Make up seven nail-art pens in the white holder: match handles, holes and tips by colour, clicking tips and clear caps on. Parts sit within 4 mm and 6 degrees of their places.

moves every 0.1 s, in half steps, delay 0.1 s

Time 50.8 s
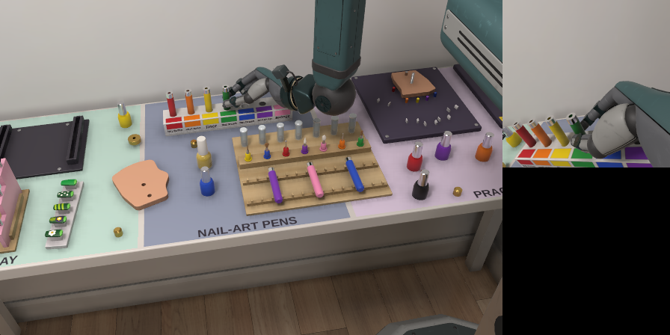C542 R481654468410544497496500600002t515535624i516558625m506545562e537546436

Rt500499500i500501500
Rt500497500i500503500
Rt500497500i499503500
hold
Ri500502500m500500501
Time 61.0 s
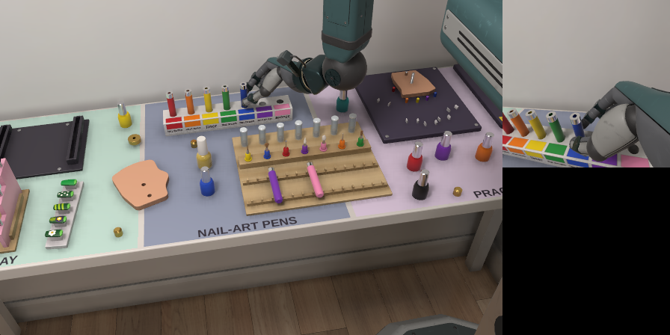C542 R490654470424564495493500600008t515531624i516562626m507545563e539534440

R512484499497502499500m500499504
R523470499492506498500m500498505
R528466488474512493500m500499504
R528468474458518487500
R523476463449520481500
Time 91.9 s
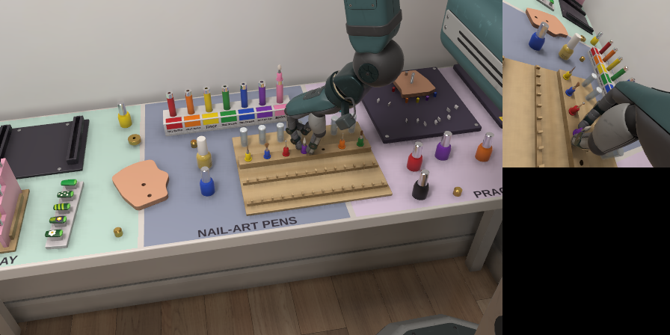C542 R517660437500600500416500555000t515536625i516558626m507544574e534520430

Rt501510496i501491496m500500497
Rt501512496i502489496
R499490503m500500497
R497470507m500500497
R486450526500504500500m500500497
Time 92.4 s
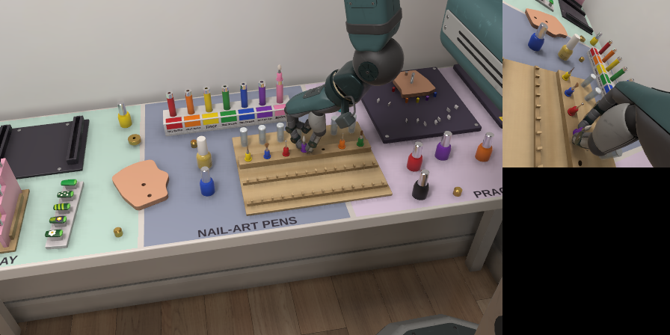C542 R517658437500600500416500555000t515537624i516557625m507544571e534519430

R469438557500508500500m500500497
R456434581500510500500
R451434591500512500500m500500497
R450438597500510500500
R448442598500510500500m500500497
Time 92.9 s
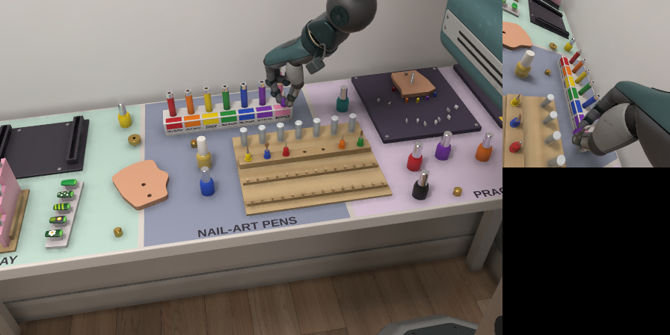C542 R507642455500600500421500562000t515538624i516557625m507544567e541503432

R456458585500508500500
R469482565500506500500m500500497
R482498538
R494502516
hold
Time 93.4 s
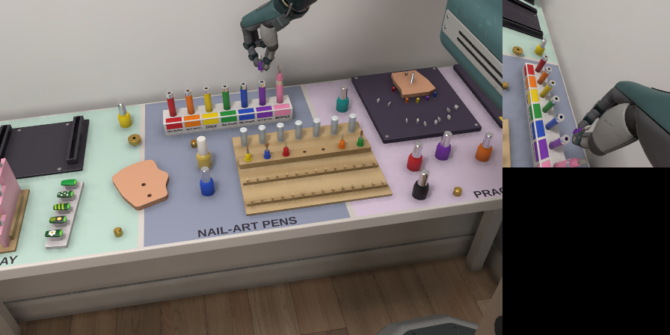C542 R498635472500600500425500566000t515538624i516557625m507544563e545500435

hold
hold
R500500500
hold
R499510498
R499522496
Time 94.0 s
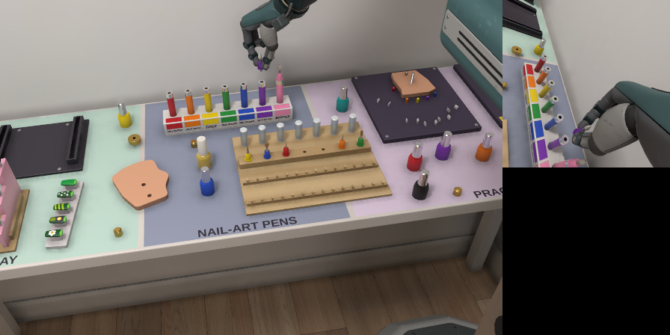C542 R498635472500600500425500566000t515538624i516557625m507544563e545500435

R498526497
R499522498
R500518500
R500514500
R500510500
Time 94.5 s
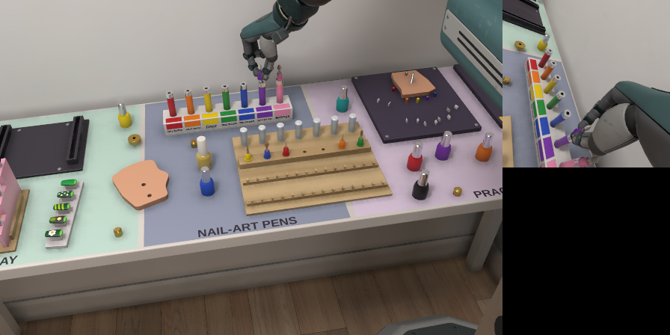C542 R497641471500600500424500566000t515538624i516557625m507544563e544505436

hold
hold
hold
R502506499t503516494i503485494m500501500
R502510499t503519492i503482492
R502514499t503519492i503481492
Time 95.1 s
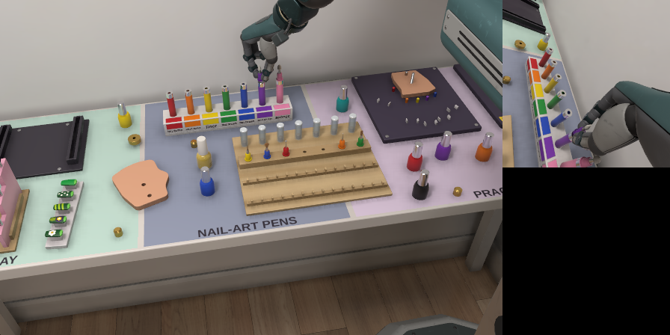C542 R497642471500600500424500566000t515538624i517557625m507544563e543506437

R502518499
R503522501
R504522499
hold
hold
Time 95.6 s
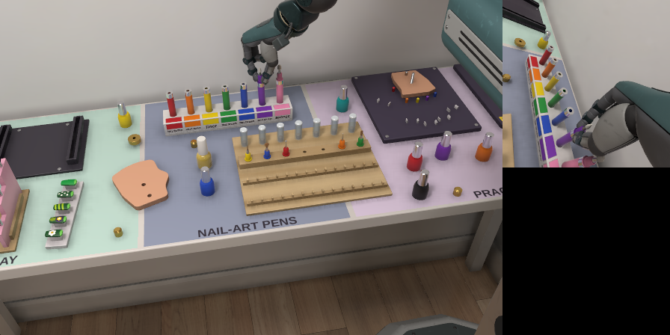C542 R497644471499600501425499566000t515539623i518557625m507545563e543508437

R503520498
hold
Rt502514495i501486495
R503512498t501505499i500495499
R502504499t500499500i500501500
R500500500t500497500i500503500
R500498500t500495500i500505500
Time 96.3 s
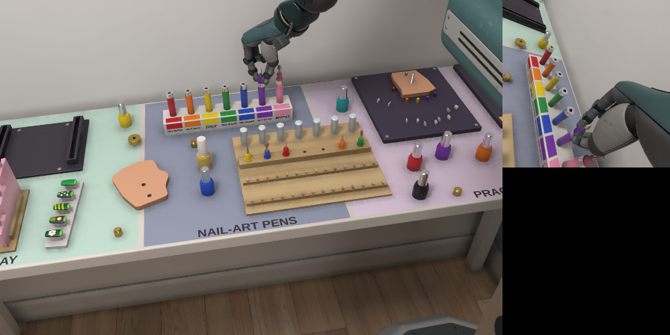C542 R498643471499600500425499566000t515537624i518558625m507545563e543507437

Rt500493500i498506500m500499505
R500494500t500494500i497505500m500499506
R500474500i497502500m499500506
R500458493500498500500m499500506
R501462458500492500500m500500502
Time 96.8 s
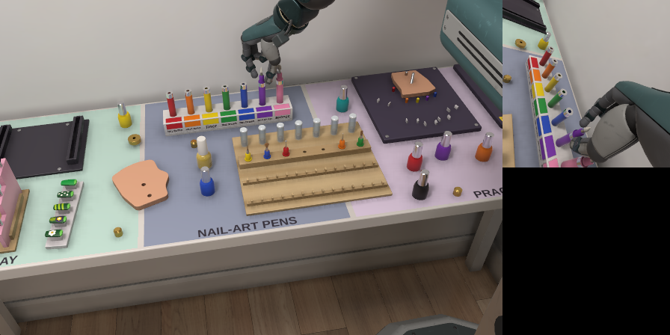C542 R497641471500600500424500566010t515530624i516565625m507544568e544505436

R504478420500488500500t500499501m500500502
R506508397500484500500m500500502
R504534388500480500500m500500503
R504550391500480500500
R504556398499480498500
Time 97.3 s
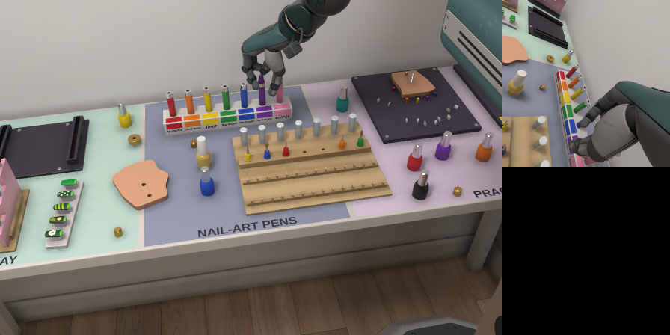C542 R499639451500600501417499556011t515529625i515565625m506544573e540500428

R502552424500486500500m500500501
R499542452498492501500
R499524477498496501500
R499508491
hold
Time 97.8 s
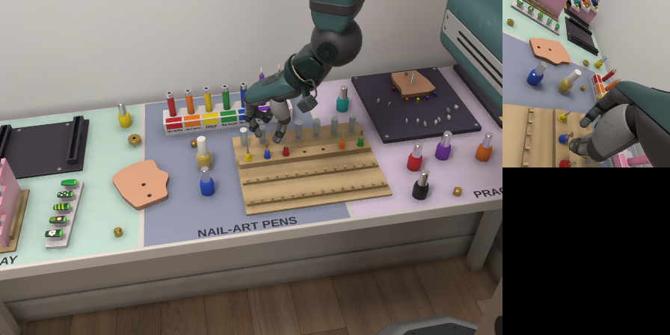C542 R499651435500600500411500546011t515529625i515565625m506544574e532510422

hold
hold
hold
hold
R500510500
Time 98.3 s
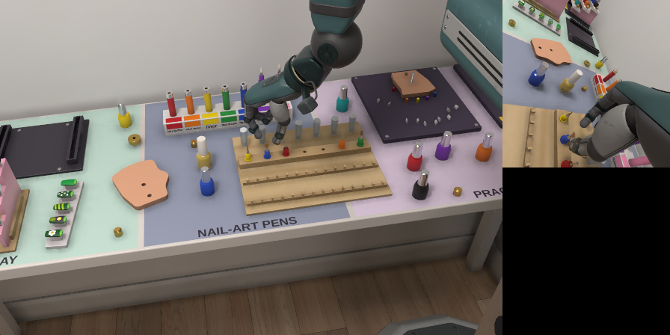C542 R499651434500600500411500546011t515529625i515565625m506544574e532510422

R500520500
R500530500
R502536499
R502532499
R502524499
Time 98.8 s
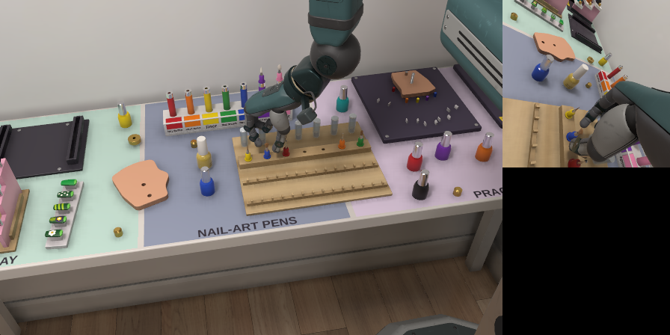C542 R499657434500600500411500546011t515529625i515565625m506544574e530516423

R500512500
hold
hold
Rt500506500i500496500
hold
Rt500506500i500496500
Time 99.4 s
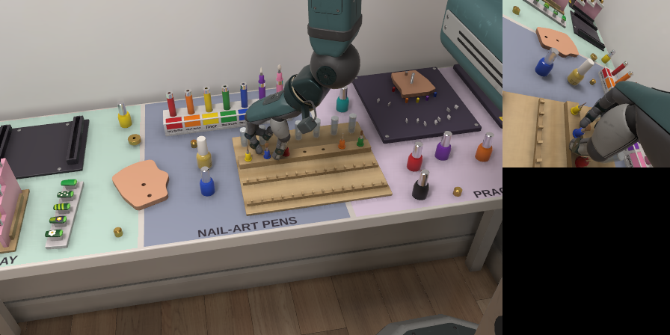C542 R499660434500600500411500546009t515530625i515564625m506544574e529519423

Rt500506499i500496500
Rt500506499i500496500
Rt500505500i500495500
R500500500t500501499i500498499
Rt501505498i501494498m500500498
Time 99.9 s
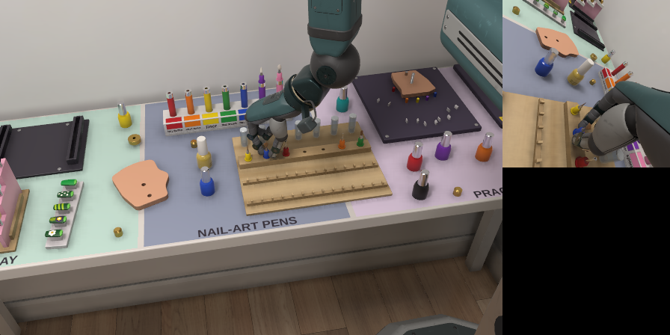C542 R499660434500600500411500546000t515537625i516559626m506544574e529519423

Rt502510496i502490496m500500497
Rt502511496i502489496
R500496500t501511496m500500497
R499480506m500500497
R497462514500502500500m500500497
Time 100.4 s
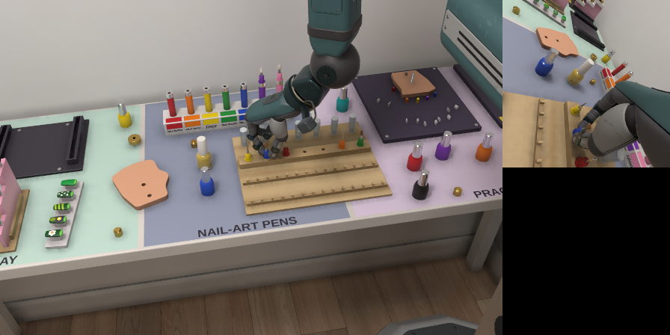C542 R499659434500600500411500546000t515538624i516557625m507544571e529519423

R489444541500508500500m500500497
R480434571500512500500
R472434591500514500500t501510497m500500497
R471436599499514498500
R473440603499514498500m500500497
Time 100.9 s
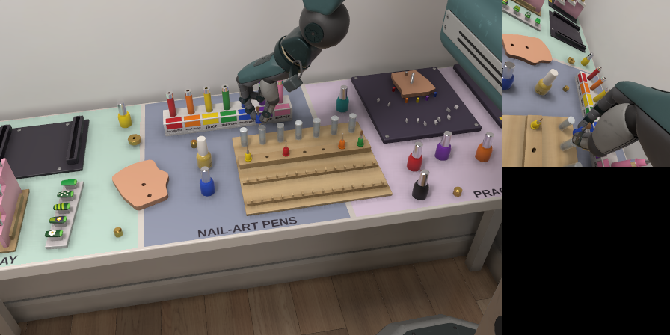C542 R495645447500600500415500553000t515538624i516557625m507544567e536506427

R475448599500514500500
R479470579501510502500m500501497
R486490555501506502500
R495500528
R500502510500502500500
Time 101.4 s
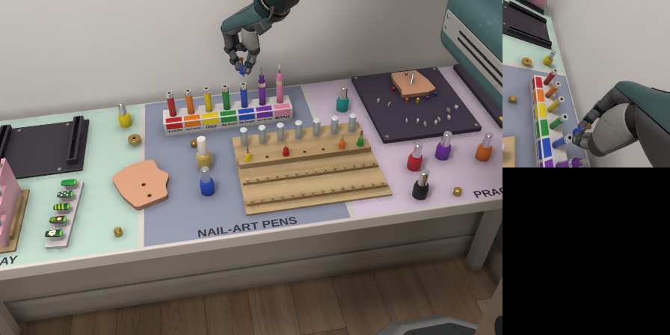C542 R489635469500600500421500562000t515538624i516557625m507545563e542502432

hold
R503500501
hold
hold
R499512498
R498522497
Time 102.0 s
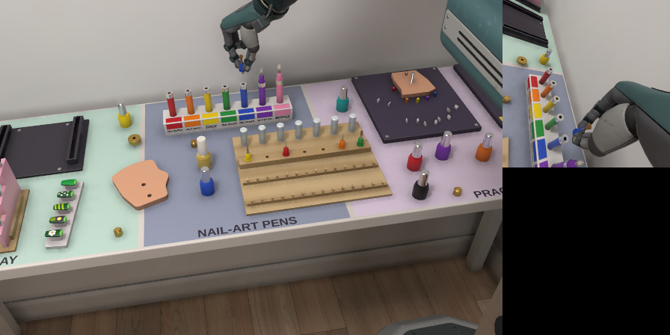C542 R489635471500600500422500562000t515538624i516557625m507545563e542502433

R498526497500498500500
R499522498
R500518500
R501514502
hold
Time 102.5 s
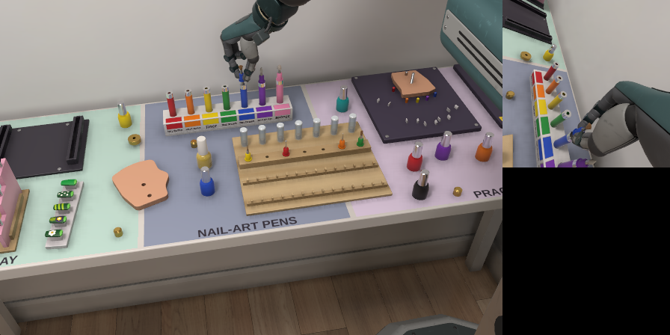C542 R488641470500600500421500562000t515538624i516557625m507545563e540507434

R502504499
R502504499500500500500
hold
R500504500t502513496i502488496
R500506500t503518493i503482493
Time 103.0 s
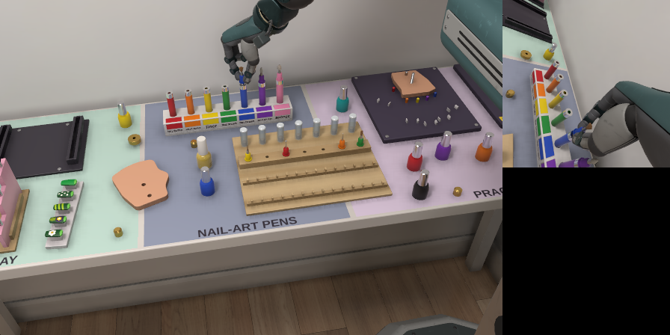C542 R488642470500600500421500562000t515538624i516557625m507545563e540508434

R502510499t503519492i503481492
R502516499
R502518499
R504522499
R504522499
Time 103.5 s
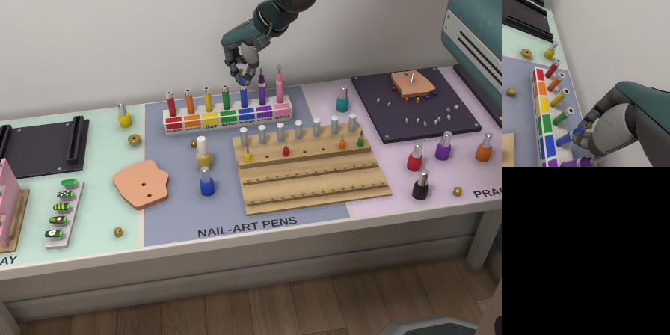C542 R488643470500600500421500562000t515538623i516557625m507545562e540509434

R505522497
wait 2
R503522498
R503520498t502515495i503486495
R503512498t501505499i501495499
R502506499t500499500i500501500
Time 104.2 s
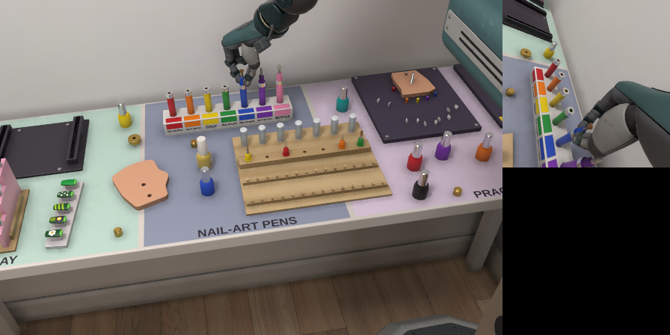C542 R488644470499600501421499562000t515538623i516556625m507545562e540510435

R499502498t500497500i499503500
R499498498t500495500i499505500
R500496500t500494500i499506500m500499505
R500492500t500494500i499505500m500499504
R500476500m500499508
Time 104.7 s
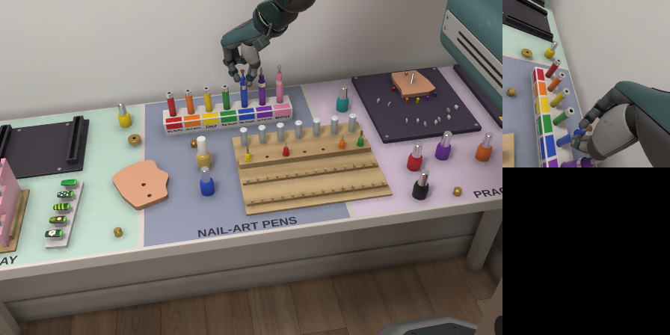C542 R488643470500600500421500562006t515532624i516562625m507545563e540509434

R506456498t500498501m500500505
R534446482500502500500
R566452465500504500500m499500502
R591478453500504500500m499500502
R602504448500506500500m500500502
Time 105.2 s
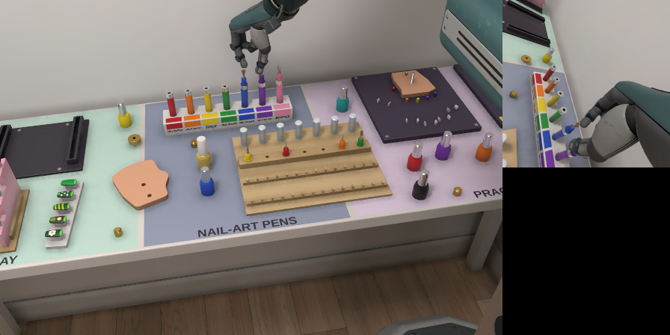C542 R495633466500600500422500563011t515528625i515565625m507544571e544498432

R606524446499506498500m500500502
R606532446499506498500m500500502
R604538447499506498500
R602542448500508500500
R599546450500510500500
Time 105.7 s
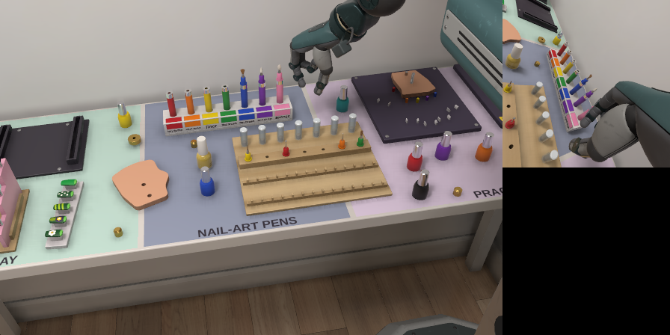C542 R523638452500600500426500567011t515528625i515565625m506544574e547497435

R593548452499510498500
R570546465499506498500
R545538477500504500500
R522522490
hold
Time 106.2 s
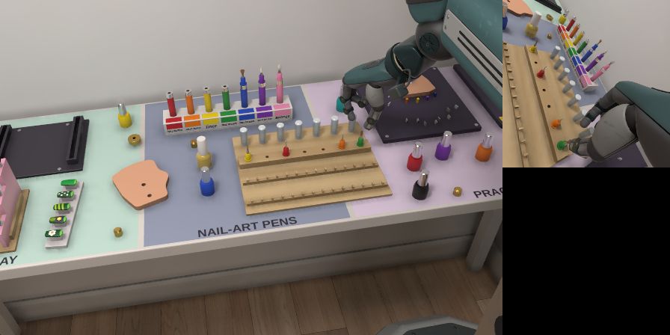C542 R543650441500600500430500572011t515528625i515565625m506544574e546513443

hold
hold
hold
R500500500500500500500
hold
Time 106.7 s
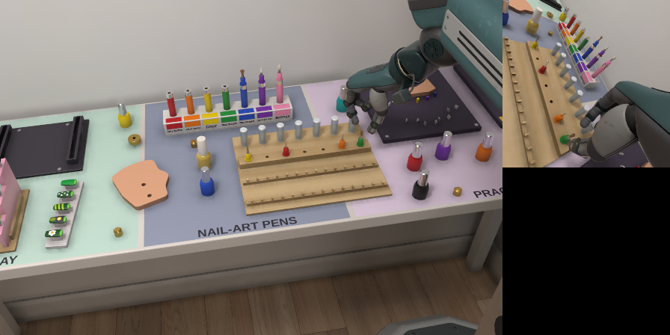C542 R544651441500600500431500572011t515528625i515565625m506544574e546515444

hold
hold
R500510500
R500520500
R500532500
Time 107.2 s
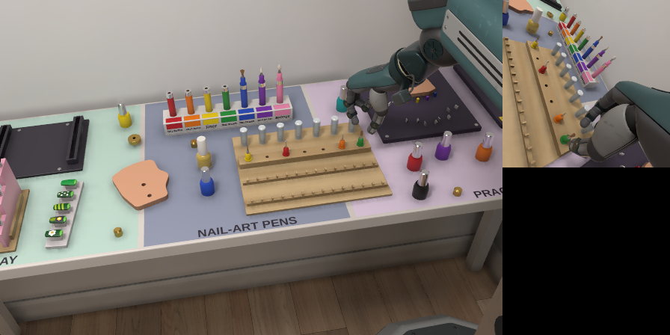C542 R544651441500600500431500572011t515528625i515565625m506544574e546515444

R498536501
R499532498
R499524498
R502512499
hold
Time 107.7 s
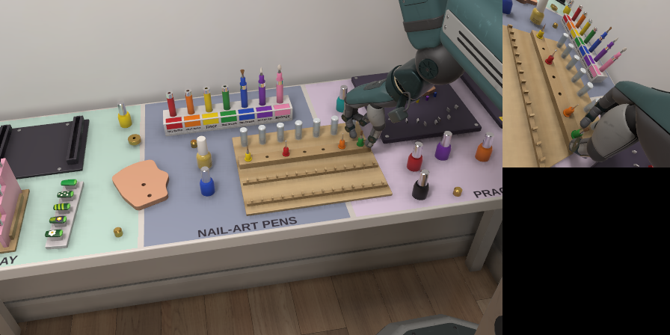C542 R544659441500600500431500572011t515528625i515565625m506544574e545524445

hold
R500500500
Rt500506500i500496501
hold
Rt500506500i500495500
Rt500506500i501493500
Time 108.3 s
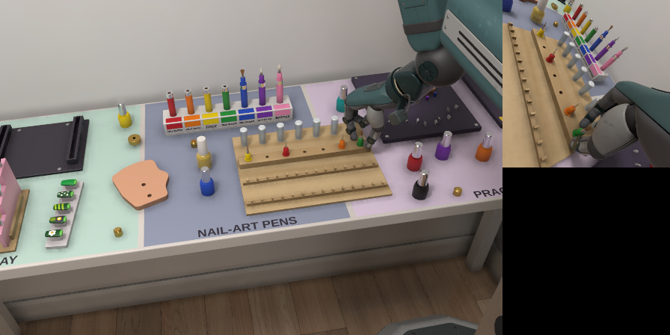C542 R544660441500600500431500572006t515532625i515562626m506544574e545524445

Rt500506500
Rt500506499i500498499
Rt500503499i501494498
Rt501507497i502489496m500500499
Rt501511496i502484495m500500497
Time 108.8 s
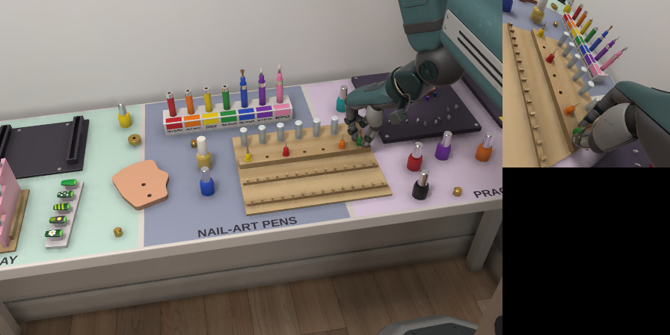C542 R544660441500600500431500572000t515537625i515561626m506544574e545524445

Rt502512496i503483495
R499498498i503484495m500500497
R499482498t501510496i502486495m500500497
R492462503t501512496i502487495m500500497
R470442513500496500500
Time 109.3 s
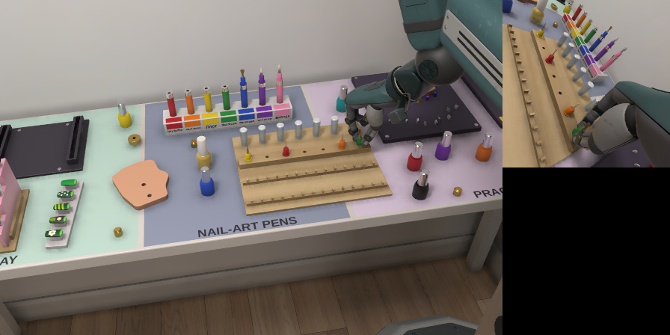C542 R544658441500600500431500572000t515537624i516557626m506544570e545523445

R445432525500492500500i502489496m500500497
R424434534500490500500
R410444539500490500500
R403454542500490500500t503513496m500500497
R399460544500490500500
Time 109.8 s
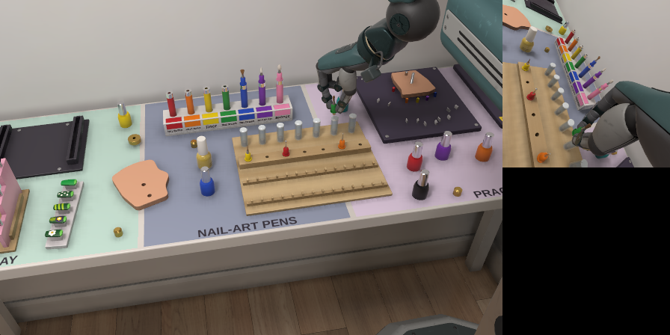C542 R528643448500600500426500567000t514537624i516556626m506544567e546502437

R399464544500492500500
R397468543500492500500m500501498
R397474543500494500500
R395480544500494500500
R396486546501494502500
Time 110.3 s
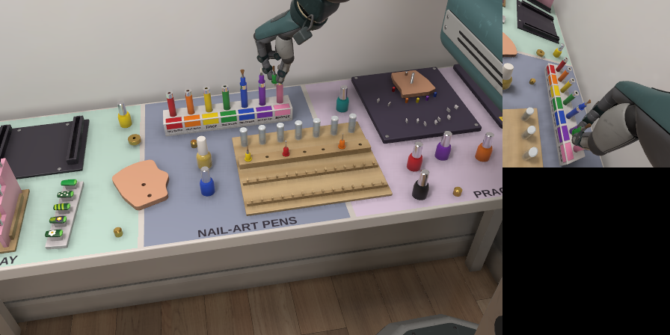C542 R501634460501600500421501561000t515537624i516556626m506545563e544496431

R403496542501496502500
R428512529
R457522519501498502500
R484516508
R497506502
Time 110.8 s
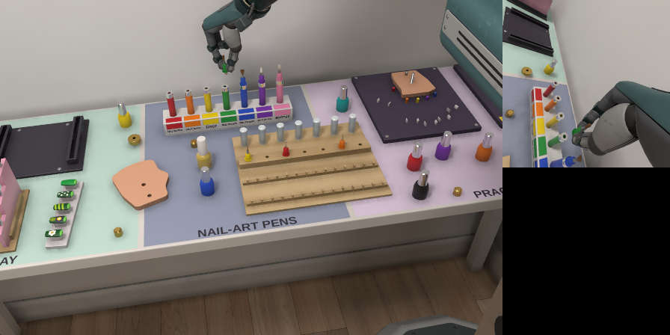C542 R480634469500600500419500558000t515537624i516556626m506545563e539504431

hold
hold
R499510498
R501520497
R501524497
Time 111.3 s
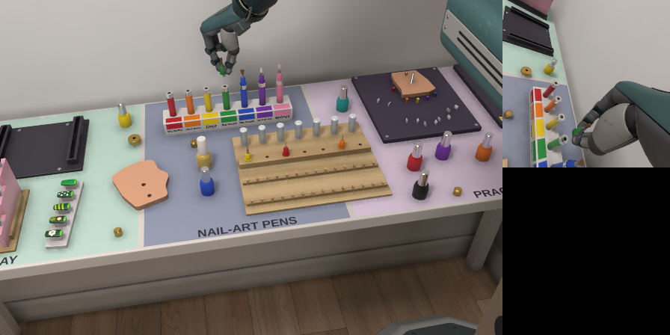C542 R479636469500600500419500558000t515537624i516556626m506545563e539506431

R499522498
R500520500
R500516500
hold
hold
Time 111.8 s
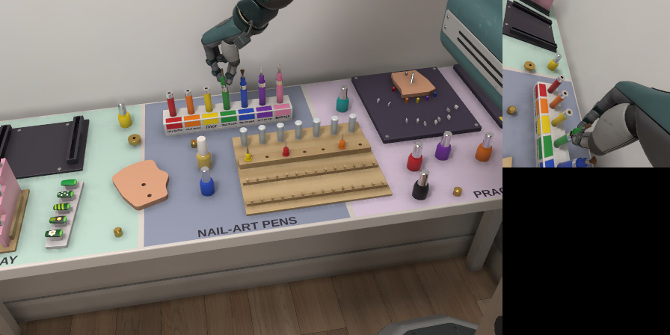C542 R479641469500600500419500558000t515537624i516556626m506545563e537510432

hold
R502508499t504519493i503484494
R502512499t504522491i503481492
R502514499t504522491i503480492
R502518499499500498500
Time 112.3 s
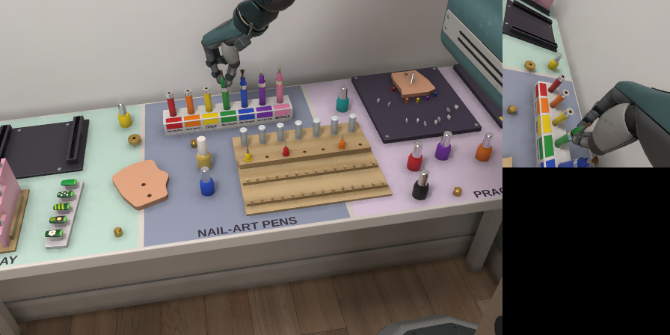C542 R479642469499600500419499558000t515538624i516556626m506545563e537511432

R504524499
R506524498
R505524497t503520492i504478490
R505524497
hold
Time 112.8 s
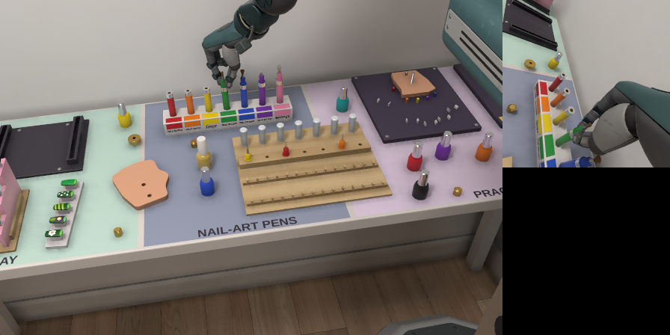C542 R479643469499600501419499558000t515539624i516556626m506545563e537513432

hold
R503514498t501511496i502489496
R502506499t500501500i500501500
R501502497t500498500i500502500
R501498497t500496500i499504500
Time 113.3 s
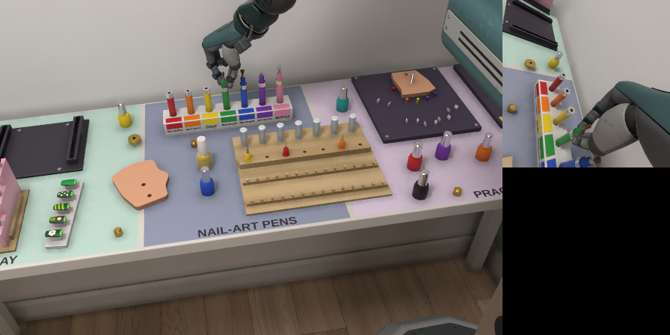C542 R479643469500600500419499558000t514537624i516556625m506545563e537512432

R502498499t500492500i499507500m500500502
R500494500t501492500i499508500m500498506
R500472500t501496500i500505500m500499504
R503452493i500502500m500499507
R513458465500496500500
